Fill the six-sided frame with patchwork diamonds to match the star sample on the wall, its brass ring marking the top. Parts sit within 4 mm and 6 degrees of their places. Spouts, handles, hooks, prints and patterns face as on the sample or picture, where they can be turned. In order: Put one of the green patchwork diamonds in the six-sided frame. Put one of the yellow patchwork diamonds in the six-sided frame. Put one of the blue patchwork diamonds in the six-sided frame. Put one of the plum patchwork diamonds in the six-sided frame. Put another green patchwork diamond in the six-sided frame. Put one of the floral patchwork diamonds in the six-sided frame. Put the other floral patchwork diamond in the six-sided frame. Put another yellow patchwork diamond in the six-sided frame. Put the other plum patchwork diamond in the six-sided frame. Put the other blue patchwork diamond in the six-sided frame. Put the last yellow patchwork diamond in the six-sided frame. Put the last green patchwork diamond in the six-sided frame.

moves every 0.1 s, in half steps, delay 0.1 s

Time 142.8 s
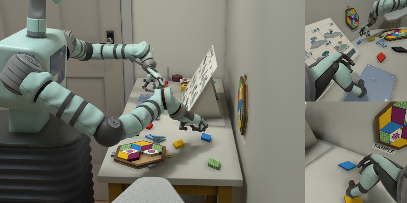C520 R535667630506588546598503482028t512511591i513567592m506536562e465632553 L493655705477591464416500554031t513491591i513431591m505463562e414618752

R541522523
R524524513499502496500
R509514504
hold
hold
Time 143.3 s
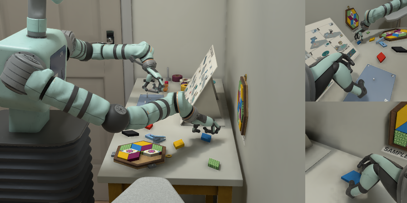C520 R546673636510589546598500479028t512511591i513567592m506536562e467628566 L493655705477591464416500554031t513491591i513431591m505463562e414618752

hold
R500506498500502500500
R500514498
R497514497
R497510497
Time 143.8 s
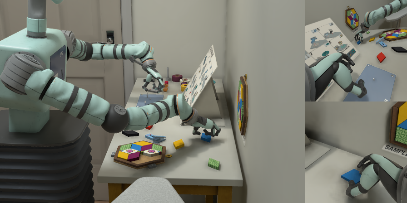C520 R546675636510589545598500478028t512511591i513567592m506536562e467629567 L493655705477591464416500554031t513491591i513431591m505463562e414618752

R498506499
hold
R498498499
hold
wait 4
R495494497
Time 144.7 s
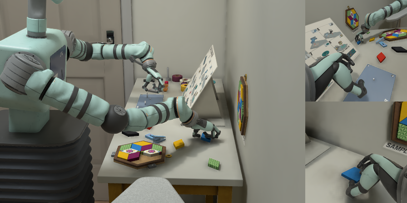C520 R546677636510588545598500478028t512511591i513567592m506536562e466630568 L493655705477591464416500554031t513491591i513431591m505463562e414618752

hold
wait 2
Rt501506500i501495500
hold
Ri501494500
Ri501494500
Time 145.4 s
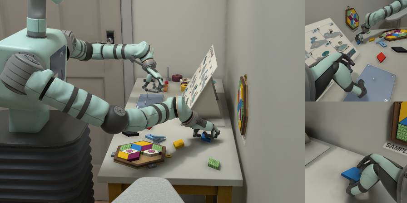C520 R546677636510588545598500478022t513515591i514564592m506536562e466630567 L493655705477591464416500554031t513491591i513431591m505463562e414618752

Rt500498500i500498499
Rt500501499i500497498m500500498
Rt500503499i500497498m500500497
Rt500503499i500498499
R498490499t500505499i500496499m500500497
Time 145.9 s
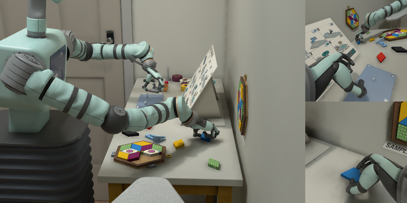C520 R546677636510588545598500478020t514515591i514560591m506536561e466630567 L493655705477591464416500554031t513491591i513431591m505463562e414618752

R498478499i501495499m500500497e507488496
R492464494
R482456486500498500500t500503499i501496499m500500497
R465460473t500502499
R447472461500496500500m500501499
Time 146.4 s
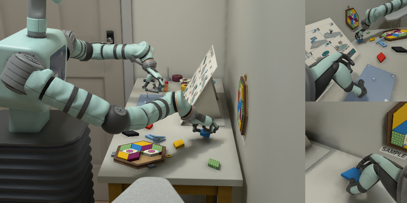C520 R544671635510589545598500479020t513516591i514561591m506536557e467629563 L493655705477591464416500554031t513491591i513431591m505463562e414618752

R433482450500494500500
R420490441498494500500t500503499e467524415
R415494436498494500500i500495499e461520413
R415496436498492500500t500504499m500500499e455518416
R413500437498492500500i501494499m500500498e452514419
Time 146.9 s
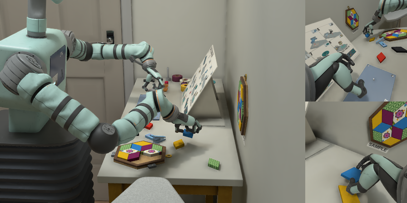C520 R526666620509589545598499483020t514516591i514561592m506537556e459635541 L493655705477591464416500554031t513491591i513431591m505463562e414618752

R413502437498494500500e446508420
R415504436498492500500
R414506434498492500500
R418508440499494502500
R430508449499494502500
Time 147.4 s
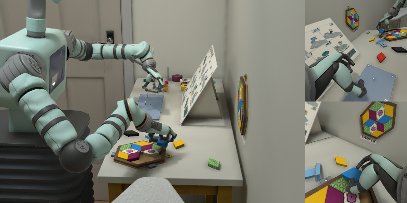C520 R502667603507590544599497489020t514516591i514561592m506537554e443638518 L493655705477591464416500554031t513491591i513431591m505463562e414618751

R447510459
R463514474498496500500
R478512485i500495498m500501499
Rt500502499i500497499m500500501
hold
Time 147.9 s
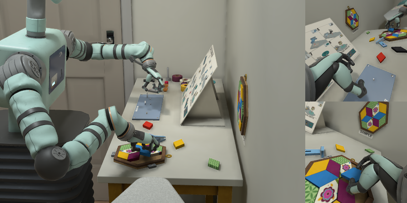C520 R490670593505590543600498493020t514516591i514561592m506538553e432636508 L493655705477591464416500554031t513491591i513431591m505463562e414618751

Rm500499503
hold
hold
R498498499
hold
R500500500
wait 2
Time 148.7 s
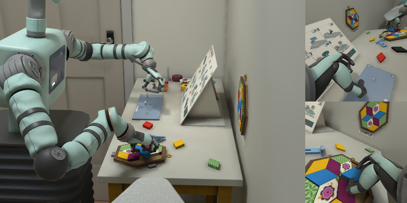C520 R490671593505590543600498493020t514516591i514561592m506537556e432636508 L493655705477591464416500554031t513491591i513431591m505463562e414618751

R498496499
R498498499502500500500
R498500499504500499500
R497504497506500501500
R497506497506500501500
R498504499
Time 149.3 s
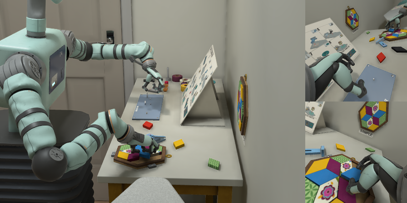C520 R490672593504589546600498493020t514516591i514561592m506537556e430637508 L493655705477591464416500554031t513491591i513431591m505463562e414618751

R498502500
hold
R498502500501500506500
R498504499505500511500e514488497
R500506498506500515500
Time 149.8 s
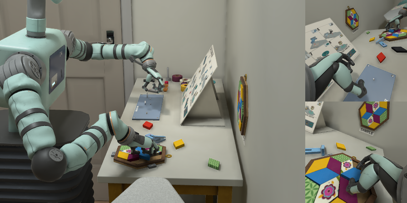C520 R489673593502588547600502493020t514516591i514561592m506537556e430637508 L493655705477591464416500554031t513491591i513431591m505463562e414618751

R501506498506500517500
R500502498505500511500
hold
hold
Rt499501499i500497499m500500501
R496496501t500501500i500499500m500500501
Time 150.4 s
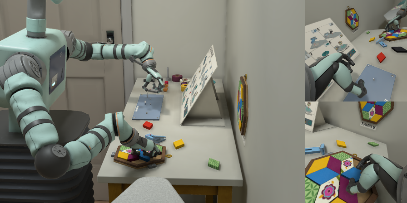C520 R489675593494586550599511493020t514516591i514561592m506537556e433634507 L493655705477591464416500554031t513491591i513431591m505463562e414618752

Rt500499500i500501500m500500499
R498498499t500498500m500500499
Rt500497500i500503500
Rt500496500i500505500m500500501
Rt500498500m500500503
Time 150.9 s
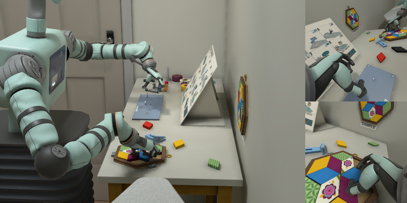C520 R489675593494586550599511493023t514514591i514563592m506537556e433634507 L493655705477591464416500554031t513491591i513431591m505463562e414618752

R498496499i499503500m500500504
R498486499t498498500i499502500m500500504
R500476500m500500503
R506468509500498498500t500499499i500501499
R516464517500494498500m500500501
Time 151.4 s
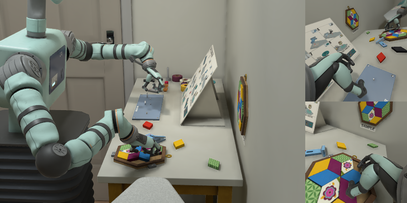C520 R490671594494586550599511494028t512511591i513567592m506537561e433633507 L493655705477591464416500554031t513491591i513431591m505463562e414618752

R532470529497490497500t501500500
R545482543497488495500
R558490554497486495500
R564494559496484493500
R564500563498484492500
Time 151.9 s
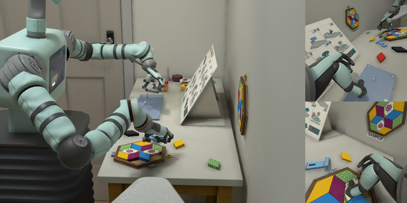C520 R502666605492588547600507505028t513511591i513568591m506537562e446632515 L493655705477591464416500554031t513491591i513431591m505463562e414618752

R564504561498484492500
R558508552498486492500
R547514542498488492500
R532520529499492494500
R518524516499496496500
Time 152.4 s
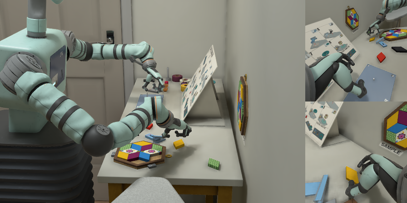C520 R518670620491590543598502518028t513511591i513568591m506537562e459631532 L493655705477591464416500554031t513491591i513431591m505463562e414618752

R508516506
R500504500501500498500
hold
R498496499
R498498499
R498506499
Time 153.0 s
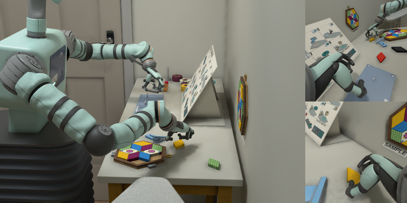C520 R519673622491590543598500519028t513511591i513568591m506537562e459633535 L493655705477591464416500554031t513491591i513431591m505463562e414618752

R498514499
R498514499
R500510498
R500506498
R498502499
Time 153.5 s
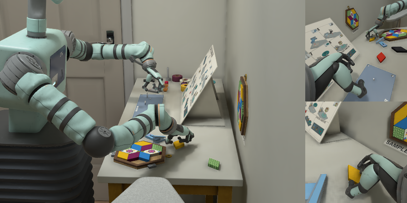C520 R519676622491590543598500519028t513511591i513568591m506537562e458634536 L493655705477591464416500554031t513491591i513431591m505463562e414618752

hold
hold
Rt500503500i500497500
Rt500506500i500495501
hold
Ri501495500
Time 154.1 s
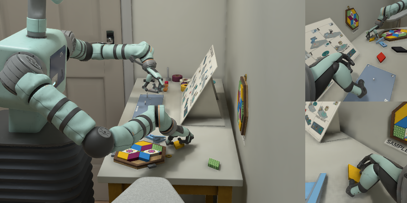C520 R519677622491590543598500519023t513515591i513564592m506537562e458635536 L493655705477591464416500554031t513491591i513431591m505463562e414618752

Ri501495500
Rt500498500i500498499
Rt500501499i500497498m500500499
Rt500503499i500497498m500500497
R498496499
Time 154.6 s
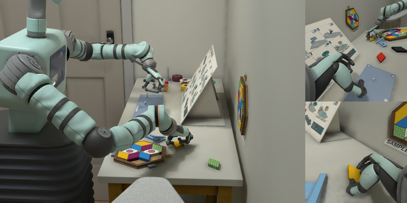C520 R519677622491590543598500519021t513515591i514560591m506537561e458635536 L493655705477591464416500554031t513491591i513431591m505463562e414618752

R498484499t500504499i500496500m500500497
R497470497t501505499i501495500m500500497e509482494
R490462486500502500500e506478482
R479460474500506502500t500503499i500496499m500500497
R467470457499512504500t500502499i500497499
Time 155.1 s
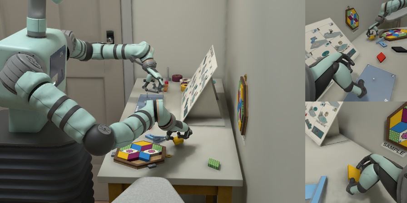C520 R518671620492590543598500518020t514516591i514561592m506537557e459632534 L493655705477591464416500554031t513491591i513431591m505463562e414618752

R455484441499516506500m500501500
R445494425499518506500i501496498m500500501
R441500417500522508500t500503499i501495498
R445502425500520508500m500500499
R452504436499516506500t500504499i501494498
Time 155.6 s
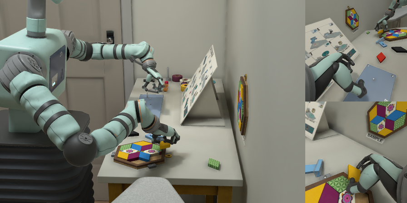C520 R505668602495589544600506501020t514517591i514561592m506537556e449631518 L493655705477591464416500554031t513491591i513431591m505463562e414618752

R466510455499512504500m500500498
R479512472501508504500m500501498
R488508486t499503499i500495499
Rt499502499i500496499m499500500
Ri500497499m500499502
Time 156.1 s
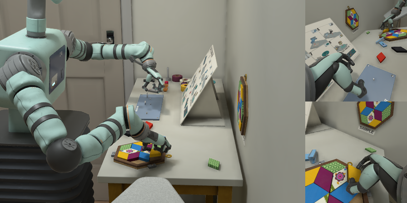C520 R499671593495589545599509493020t514517591i514561592m506538553e440631510 L493655705477591464416500554031t513491591i513431591m505463562e414618752

Rm500499503
hold
R498498499500498498500
R498500499
R498506499502498500500
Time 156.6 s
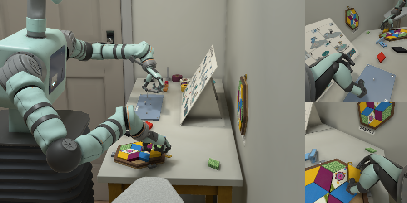C520 R499671593496589545599508493020t513517591i514561592m505537556e440632510 L493655705477591464416500554031t513491591i513431591m505463562e414618752

R498508499
R498508499
R498506499
R498504499
R498504499
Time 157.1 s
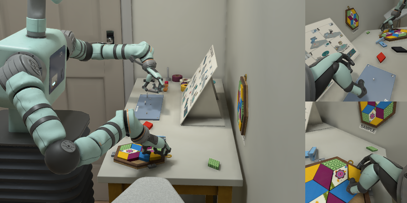C520 R499674593495589545599508494020t513517591i514561592m505537556e439633510 L493655705477591464416500554031t513491591i513431591m505463562e414618752

hold
R498500500
hold
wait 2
R497496497t500501500i500498500
Rt499500500i500499500
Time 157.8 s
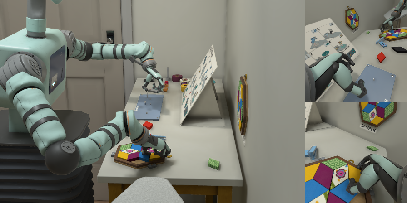C520 R499675593495589545599508494020t513517591i514561592m505537556e438633510 L493655705477591464416500554031t513491591i513431591m505463562e414618752

R496496499t500499500i500501500
Rt500498500i500502500
Rt500497500i500503500
Rt500497500i500504500m500500503
Rm500500504
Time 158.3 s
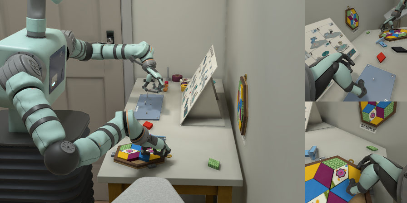C520 R498674593495589545599508494022t513515591i514563592m505537556e438633510 L493655705477591464416500554031t513491591i513431591m505463562e414618752

R500496498m500500504
R500488498t499498500i500502499m500500503
R500476498i499502499m500500502
R507466496500502498500
R521464495t501499500
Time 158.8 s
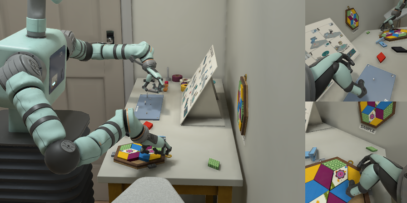C520 R498672593495589545599508494027t512512591i513567591m505537562e439632510 L493655705477591464416500554031t513491591i513431591m505463562e414618752

R541472490500504498500t501500500
R558480486501506498500
R572488483501506496500e530484513
R580494481499508496500
R584496480499510494500
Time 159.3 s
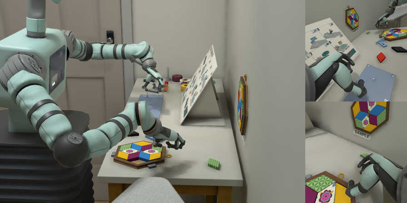C520 R512666590499589545599506490028t513511591i513568591m505537562e445628511 L493655705477591464416500554031t513491591i513431591m505463562e414618752

R584500480501510494500
R584504480501508494500
R582506480499508494500
R571510481499508496500
R560516484501508496500
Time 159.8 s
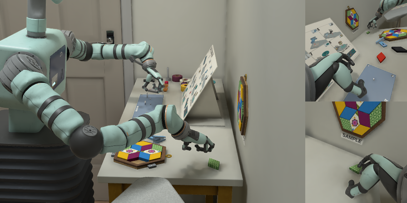C520 R536667585506589545598502482028t513511591i513568591m505537562e454626520 L493655705477591464416500554031t513491591i513431591m505463562e414618752

R542522488
R525524492499502496500
R509514496
R501504498500502498500
hold
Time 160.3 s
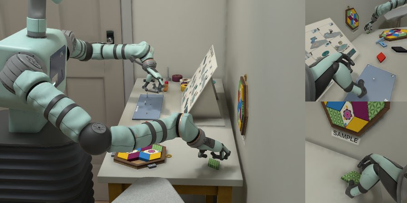C520 R547673583509589545598500479028t513511591i513568591m505537562e458627526 L493655705477591464416500554031t513491591i513431591m505463562e414618752

hold
R496506499
R498514499
R498514499
R497512497
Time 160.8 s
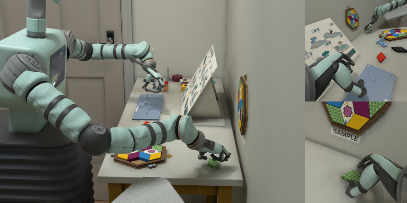C520 R547675583510589545598500478028t513511591i513568591m505537562e458628527 L493655705477591464416500554031t513491591i513431591m505463562e414618752

R497506497
R498502499
hold
hold
hold
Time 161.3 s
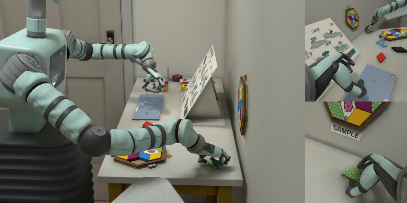C520 R547677583510589545598500478028t513511591i513568591m505537562e457629528 L493655705477591464416500554031t513491591i513431591m505463562e414618752

Rt501506499i501495500
hold
Rt500505500i500495500
Ri501495500
Rt499499500i500499500
Ri500498500
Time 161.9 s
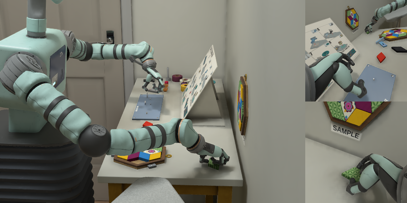C520 R547677583510589545598500478020t514516591i514562591m505537562e457629528 L493655705477591464416500554031t513491591i513431591m505463562e414618752

Rt500501499i500497499m500500497
hold
R498490499t501504499i501496499
R498476499t501504499m500500497
R494466499500498500500
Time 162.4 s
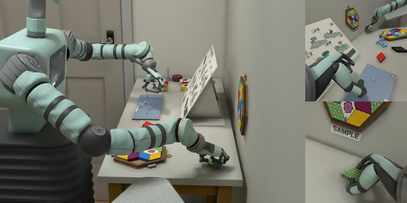C520 R547676583510589545598500478020t514516590i514561591m505537559e458629528 L493655705477591464416500554031t513491591i513431591m505463562e414618752

R485462499500494500500t500502500i500497500m500500497e502478481
R473466500500486498500
R461474499500480498500i500497499m500500499
R451482500500474498500m500500501
R443488501500468498500i500496499m500500501
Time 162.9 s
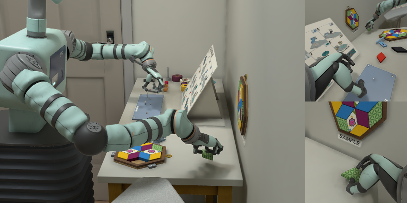C520 R541668583506589545599498490020t514517591i514561592m505537556e456625521 L493655705477591464416500554031t513491591i513431591m505463562e414618752

R436490501501466498500t500503499
R436492501501464498500i501495499m500500499
R436494501501464498500t500504498i501495498m500500498
R435496503501464498500
R435498503502464500500m500500498
